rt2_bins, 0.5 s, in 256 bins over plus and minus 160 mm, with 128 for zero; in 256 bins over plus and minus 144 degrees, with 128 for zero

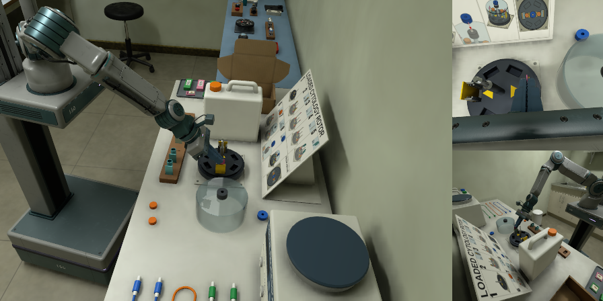R 708 -106 101, 64 17 -75, 22 -98 -4, 1. Base. Camera 903 -927 857, -16 75 -65, 97 25 6

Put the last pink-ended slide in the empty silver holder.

0 123 131 133 126 129 128 224 128 128 128
